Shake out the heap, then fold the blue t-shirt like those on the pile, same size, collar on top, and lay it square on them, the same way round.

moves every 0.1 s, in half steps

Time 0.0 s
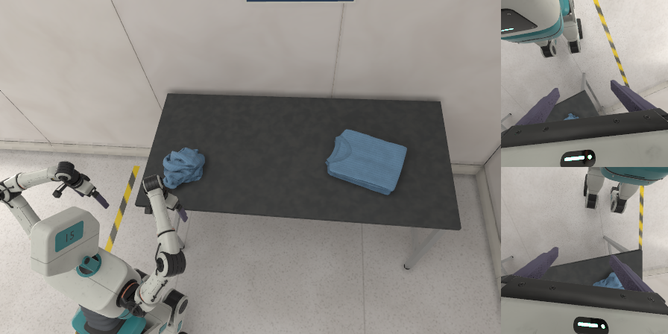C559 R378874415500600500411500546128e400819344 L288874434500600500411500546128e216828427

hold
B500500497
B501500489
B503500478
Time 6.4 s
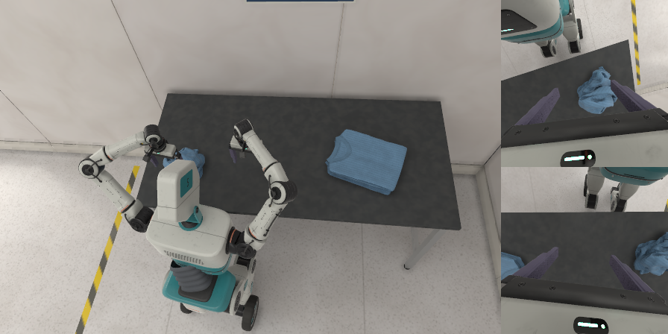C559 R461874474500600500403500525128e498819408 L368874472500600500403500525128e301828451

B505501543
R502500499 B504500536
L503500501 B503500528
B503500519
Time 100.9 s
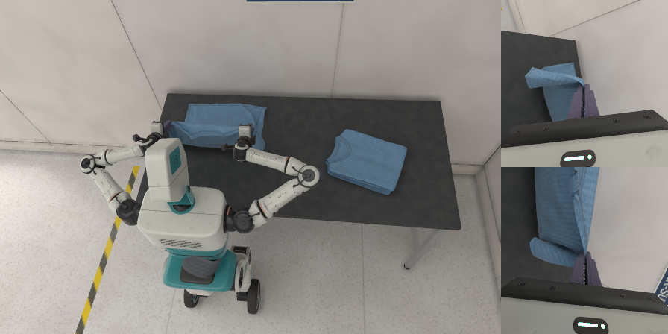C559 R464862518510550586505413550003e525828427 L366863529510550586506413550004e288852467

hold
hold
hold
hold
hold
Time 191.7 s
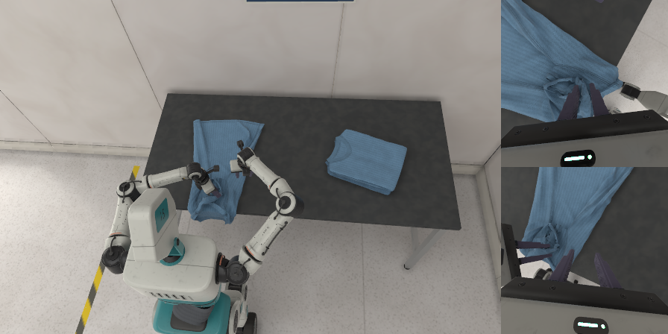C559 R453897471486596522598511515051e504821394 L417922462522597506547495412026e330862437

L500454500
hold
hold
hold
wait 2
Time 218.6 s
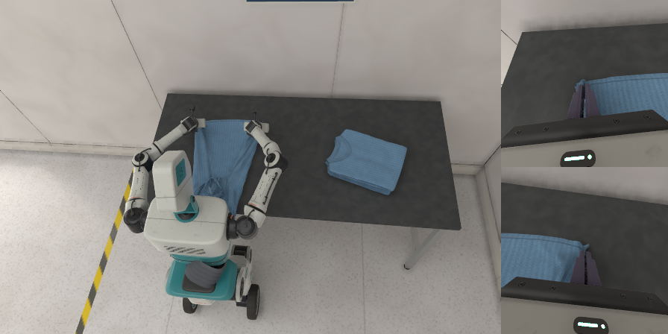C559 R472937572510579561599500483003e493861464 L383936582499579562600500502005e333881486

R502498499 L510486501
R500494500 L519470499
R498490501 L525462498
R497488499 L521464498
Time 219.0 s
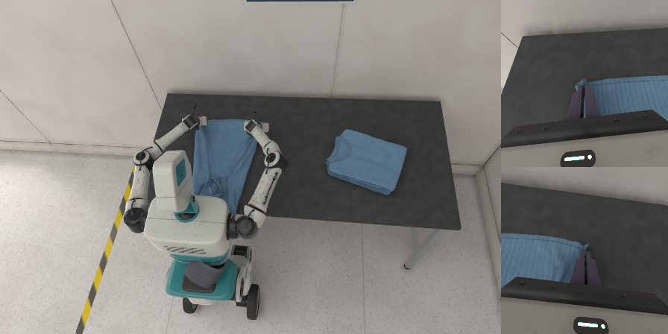C559 R472936572510579561599500483003e492861464 L387930582499579562600499502005e335879486

L513478498
hold
hold
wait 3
L498500501
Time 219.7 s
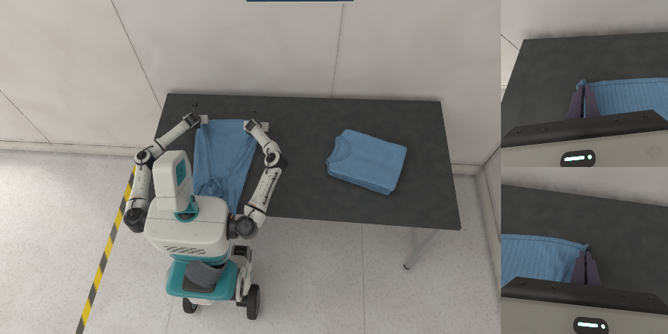C559 R472935572510579561599500483003e493860464 L388928582499579562600500502005e337877486

hold
hold
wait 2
L523500502501508502500
L547500505501516502500
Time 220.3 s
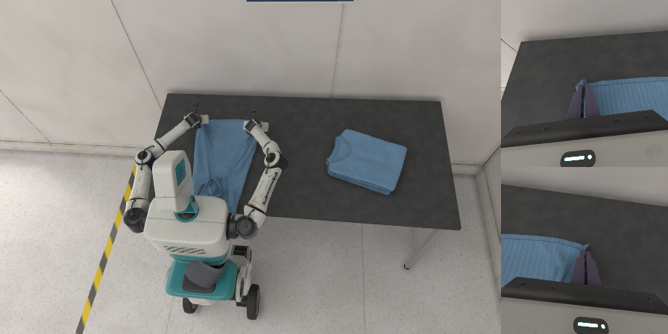C559 R472935572510579561599500483003e493860464 L391928582501579562600500498005e338877486

L555500504502518499500
L550500503502518499500
L545504503503514501500
L543508503503510501500
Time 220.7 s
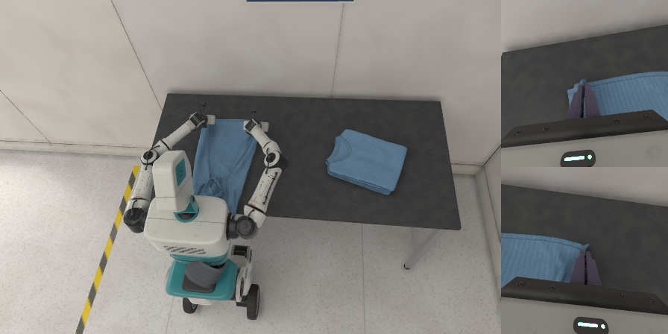C559 R472935572510579561599500483003e493860464 L402928583508578562599500487005e345878486

L540512502502508499500
L536518500502508499500
L533522499502508499500
L529524500502506499500
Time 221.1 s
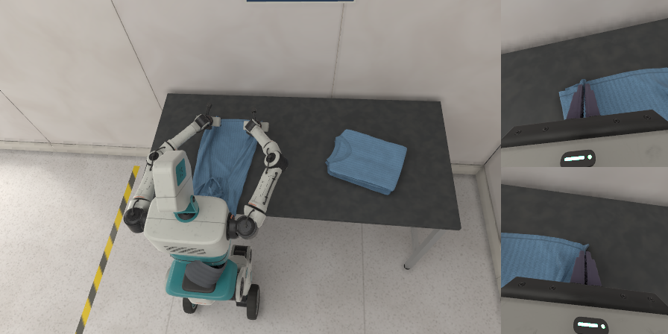C559 R472935572510579561599500483003e493860464 L410932583512577562598500481005e351880485

L519514499502504499500
hold
hold
L500502500
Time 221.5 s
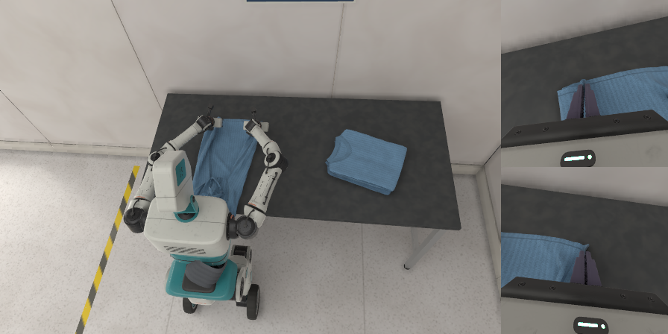C559 R472935572510579561599500483003e493860464 L412933583513577563598500480005e352881485

hold
hold
L494504502
L488508501500500500505
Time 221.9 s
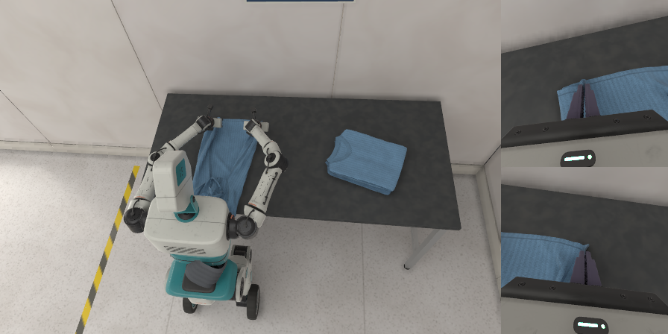C559 R472935572510579561599500483003e493860464 L411934583513577563598500480005e352881485

L491508501
hold
L500500500
hold
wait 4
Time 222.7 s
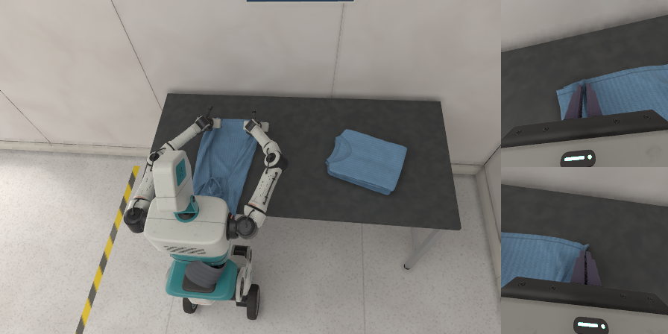C559 R472935572510579561599500483003e493860464 L410935583513577563598500480010e351882485

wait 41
L500500500500500500510
hold
hold
hold
hold
hold
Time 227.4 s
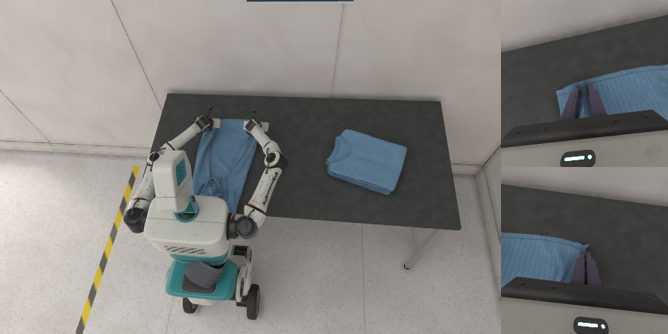C559 R472935572510579561599500483003e493860464 L410935583513577563598500480020e351882485

L500500500500500500510
L500498500
hold
hold
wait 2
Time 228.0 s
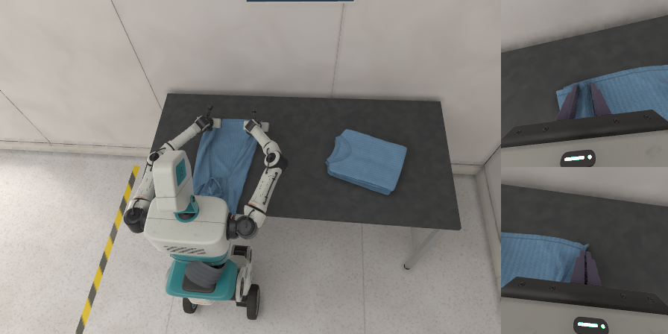C559 R472935572510579561599500483003e493860464 L410935583513577563598500480030e351881485

R498488501 L498478494
R495476503 L496458486500500500503
R492472503 L494452484
R491476504 L493460486500500500505
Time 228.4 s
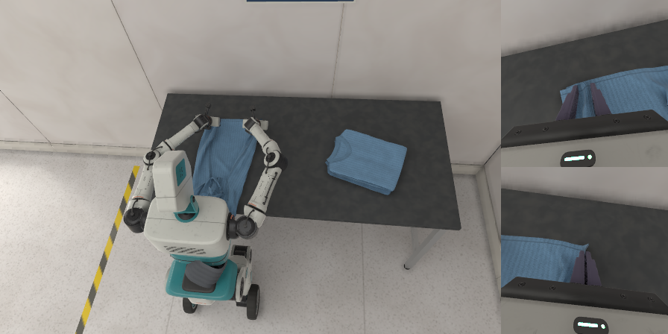C559 R471931572510579561599500483003e492858464 L409927581513576563598500480030e347878486

R489480505 L493466486
R487482506 L491468487500500500503
R484486506 L486474486498498501500
R480488506500498500500 L479480487497496502504
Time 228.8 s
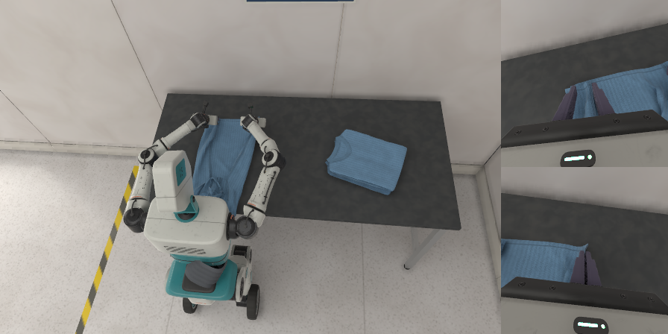C559 R468927573510579561599500483003e490857465 L407920578513577563598500480039e342875486

R477490508502496499500 L471480488497494499500
R475490509502496499500 L462482489497494499504
R469492508502496499500 L457486490497494499500
R469494508503496501500 L458488492498494501504
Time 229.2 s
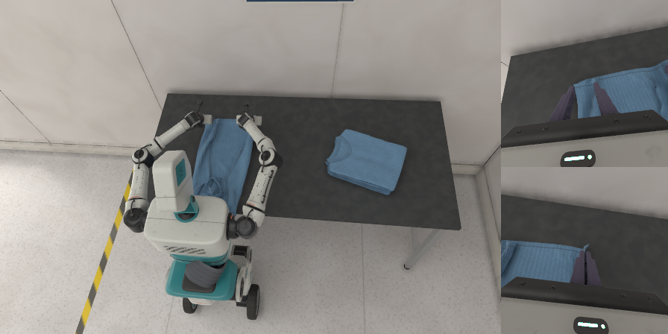C559 R462925575509578562599500486003e486857466 L399916575510578562599499485047e334873486

R469496508 L461490492497494502500
R469498508500496500500 L467494493e477488498
R469502508500494500500 L471498493497496499500
R469506508503494501500 L477502494
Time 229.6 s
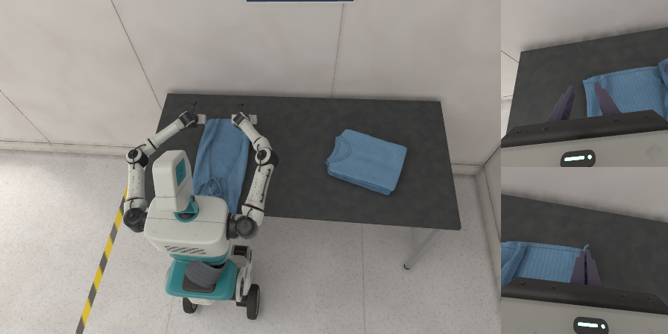C559 R455924577507578562599500489003e482858468 L391915574507579561599500488051e328871486

R468512507503494501500 L478502496500500500500
R467514508502494499500 L481500496
R467518508502494499500 L481500496
R468524507500494500500 L485500496
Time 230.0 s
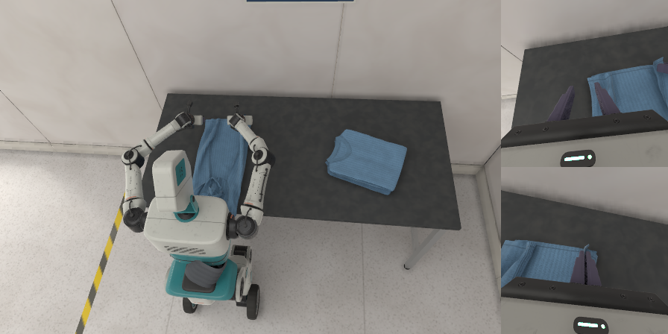C559 R448928578504577564600500494003e478860470 L387915573508579561599500488051e324871485

R468528507501494502500 L486500497
R468528507503496501500 L490500499
R481518503502498499500 L493500500
hold
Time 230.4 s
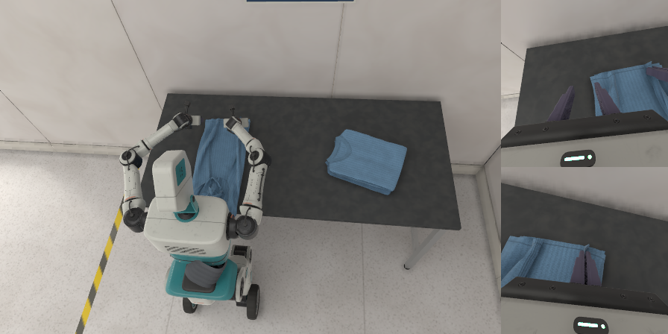C559 R442933580502576564600500497003e474864471 L385915572508579561599500488051e321871484

R500500500
hold
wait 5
R497506502
R494512502500500500510
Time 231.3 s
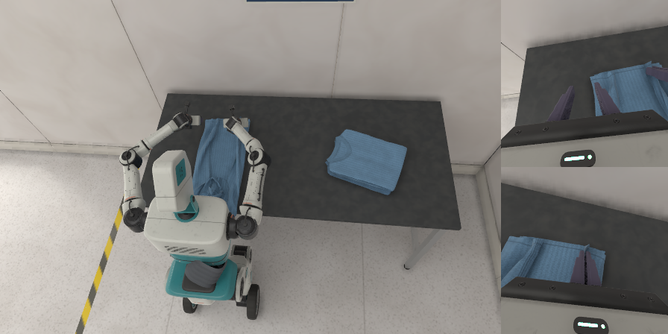C559 R442933580502576564600500497003e474864471 L385915572507579561599500488051e321871484

R493510500500500500507
R496504501500500500515
hold
R497500499
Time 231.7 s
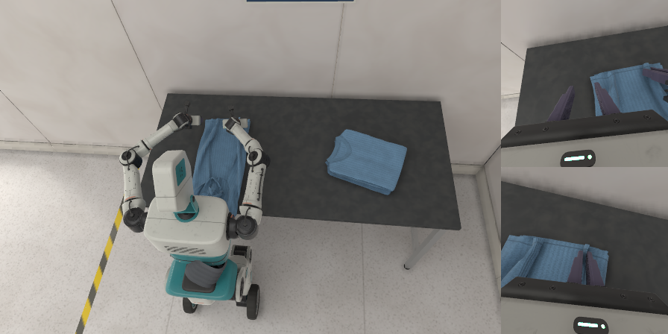C559 R441935580502577564600500497009e473865472 L385915572507579561599500488051e321871484

hold
hold
hold
R500500500500500500509
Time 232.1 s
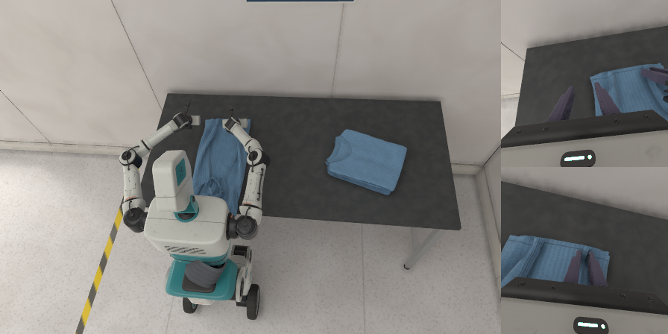C559 R441935580502577564600500497018e473865472 L385915572507579561599500488051e321871484

R500498500
hold
hold
hold
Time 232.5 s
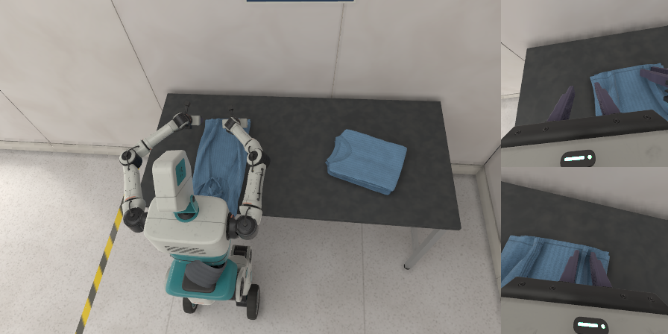C559 R441934580502577564600500497027e473865472 L385915572507579561599500488051e321871484

R499472491 L504508509500500500503
R498446482500500500503 L511514519503500501506
R499446484 L513516520
R499466488498498501512 L516518521
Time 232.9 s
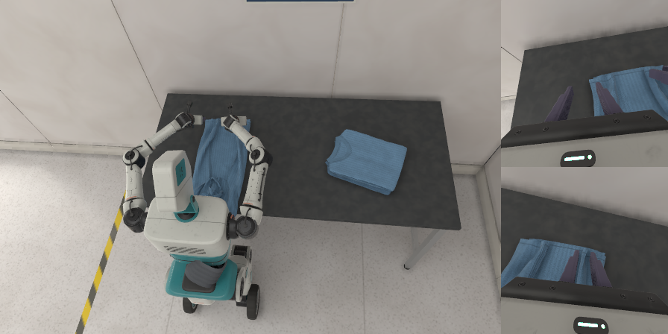C559 R440925577502576565600500497027e476859470 L387918576507578562599500488057e325873485

R507486496 L518522519502504499500
R516496502502500499520 L521522520504508499500
R526504502e514496493 L521522520504508499500
R537508504503498501508e521500496 L524524518504510499500
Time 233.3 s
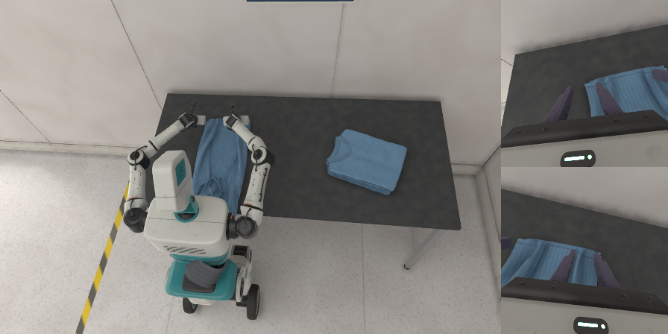C559 R445924577502576565600500498054e478857469 L391923580511577563599500483057e329876486

R547516509 L525528517504510499500
R548520511500498500500 L524528515503508498500
R531514506 L514516510502504499500
R510504501
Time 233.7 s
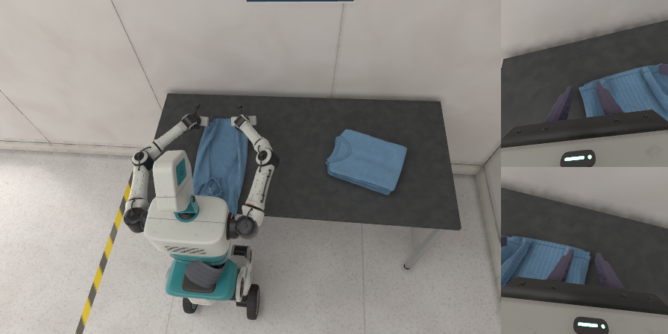C559 R453928578501576565600500499054e483860468 L395928583514576564598500478057e333879486

hold
L500500500
R501502502 L501504502
R499512506 L502512503
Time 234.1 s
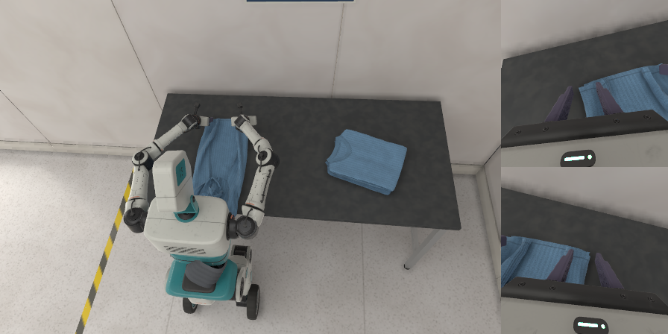C559 R453928579501576565600500499054e483860468 L395928583514576564598500478057e333879486

R499524510500500500497 L503522508
R501528512500500500497 L502528511
R502526511500500500497 L502528511
R501528509 L502528511
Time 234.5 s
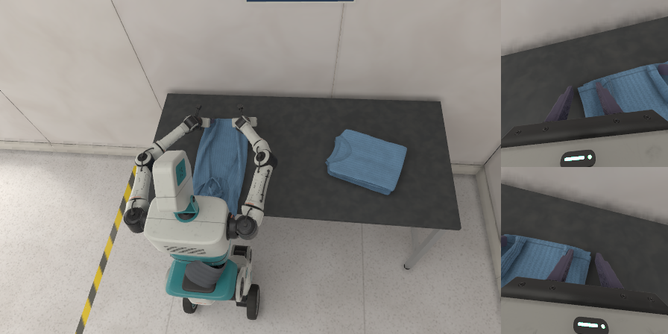C559 R453933581501576565600500499054e481865469 L396933585514576564598500478057e336881486

R501526509 L502526511
R500516507 L502516506
R499504503
hold
L500502500
